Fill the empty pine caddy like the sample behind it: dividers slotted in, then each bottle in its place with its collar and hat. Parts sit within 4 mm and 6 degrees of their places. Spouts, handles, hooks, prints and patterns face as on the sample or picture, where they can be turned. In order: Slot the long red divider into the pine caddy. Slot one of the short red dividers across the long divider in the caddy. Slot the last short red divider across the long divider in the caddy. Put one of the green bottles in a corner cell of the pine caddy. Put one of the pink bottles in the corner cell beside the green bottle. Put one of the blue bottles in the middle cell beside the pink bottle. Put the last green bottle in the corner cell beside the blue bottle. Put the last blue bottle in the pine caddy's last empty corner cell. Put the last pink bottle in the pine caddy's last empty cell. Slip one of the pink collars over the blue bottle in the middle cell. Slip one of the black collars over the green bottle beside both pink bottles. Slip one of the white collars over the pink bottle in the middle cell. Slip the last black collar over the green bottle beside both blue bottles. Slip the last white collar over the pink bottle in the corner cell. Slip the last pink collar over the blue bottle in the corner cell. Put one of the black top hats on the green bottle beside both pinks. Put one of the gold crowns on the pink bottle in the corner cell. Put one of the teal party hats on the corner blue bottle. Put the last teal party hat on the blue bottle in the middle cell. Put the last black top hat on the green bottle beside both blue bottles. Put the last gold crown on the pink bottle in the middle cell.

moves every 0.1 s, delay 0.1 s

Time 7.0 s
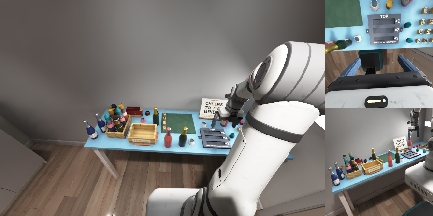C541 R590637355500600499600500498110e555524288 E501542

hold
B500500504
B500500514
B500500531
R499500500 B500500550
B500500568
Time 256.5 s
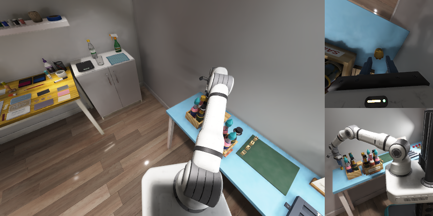C548 R598681435500600499546501589040e567587355 E492549

R499523501
R500520500
R500515500500500500497
R500508500
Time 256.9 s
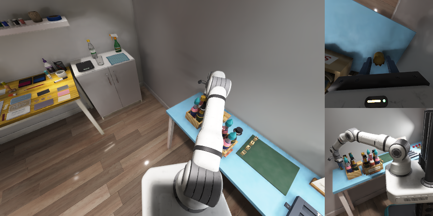C548 R598689435500600499546501589041e568592356 E492549

hold
hold
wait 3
R501500500500500500497
R501500500500500500496
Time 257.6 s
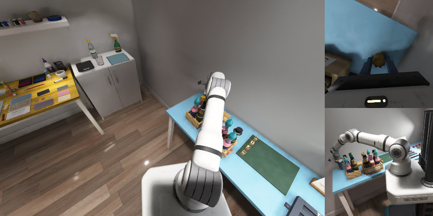C548 R598690435500600499546501589040e568592356 E492549

hold
R500499499501500500497
hold
R500499500500500500500
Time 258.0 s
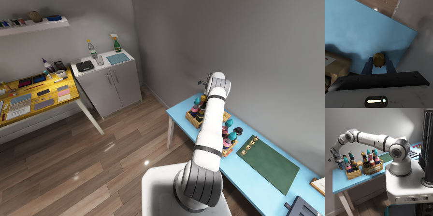C548 R598690435500600500546500589034e568592356 E492549

hold
hold
hold
R500491499
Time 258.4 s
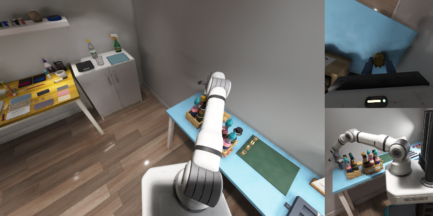C548 R598690435500600499546501589034e568592356 E492549

R501481498
R504467493
R508459485500499500500
R514455472
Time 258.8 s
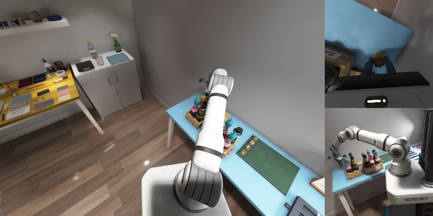C548 R599679432500600500546500589034e568583353 E492549

R518457460500498500500
R519458452500498500500
R517460450
R513461448499498500500
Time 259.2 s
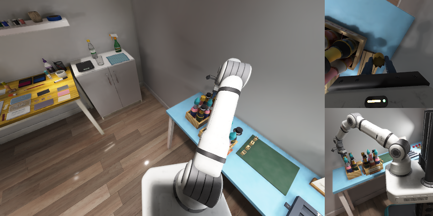C548 R606662415500600500543500590034e570561340 E492549

R509463446499497500500
R504464444
R499466443500498501500
R494468442499497501500
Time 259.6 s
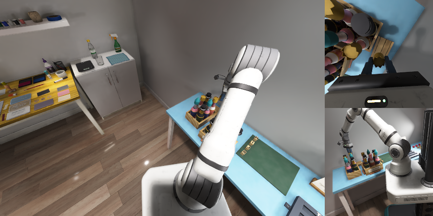C548 R608648393500600500541500591034e568542323 E492549

R489469442499497500500
R484470443499497500500
R480471444
R478473444499498500500
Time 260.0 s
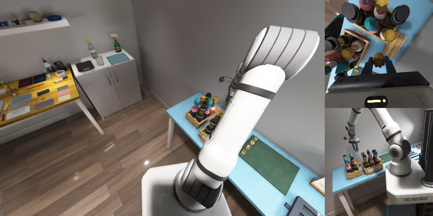C548 R603636370500600500537500593034e559527304 E492549

R477476443499498500500
R475482442499497500500
R475491443
R478505449
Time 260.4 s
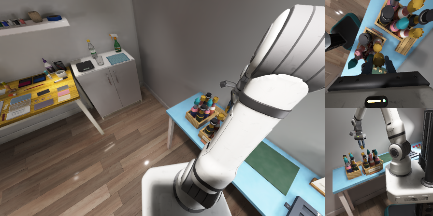C548 R593629347500600500534500594034e548518284 E492549

R481517457500499501500
R487521471
R492517483499499500500
R497512493
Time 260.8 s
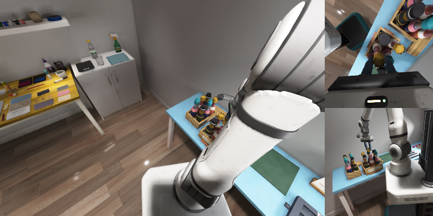C548 R587635334500600500533500594034e544517277 E492549

R499508497
R500505500
R500503500
hold
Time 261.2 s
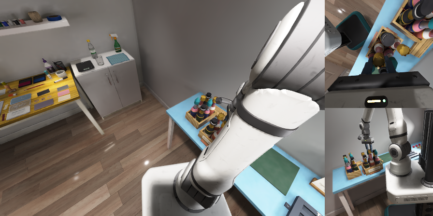C548 R587638333500600499533501594034e544517278 E492549

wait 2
R501501500
R501503500500499500500
R501505500
R500506500
